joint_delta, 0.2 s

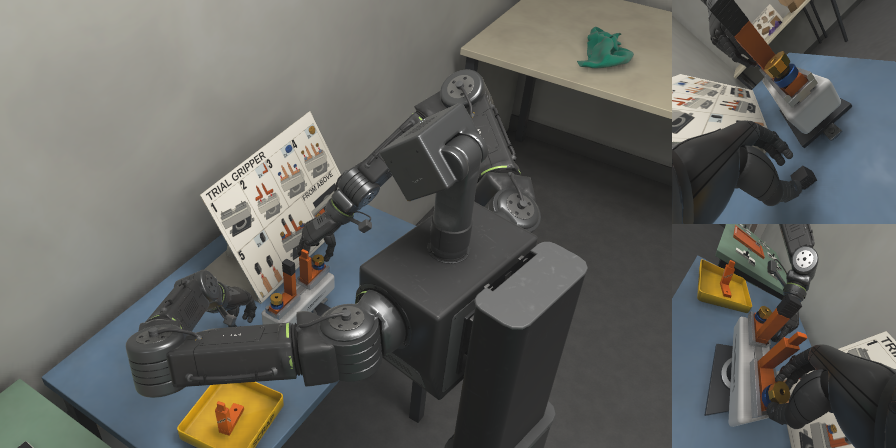R joints 115 38 -132 122 69 -24 35, 438 -59 902, 0 0 -100, 50 87 -1, 23, tips 13 22 104, 20 57 105, 5 57 105, -9 34 55, -18 32 50. L joints 82 50 -107 99 108 -37 -46, 480 139 813, 0 0 -100, -17 98 0, 27, tips 12 -20 104, 20 -59 106, 5 -59 105, -8 -34 55, -18 -33 50. Torso joints 686. Base. Camera -456 753 2035, 55 -53 -65, -70 -71 -1

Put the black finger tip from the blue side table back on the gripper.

R411531610549324306780480t506542476i497478491m499480490r500500498l501500498 L499500500499500501499501t500500500i500500500m500500500r500500500l500500500 T501 B500500500
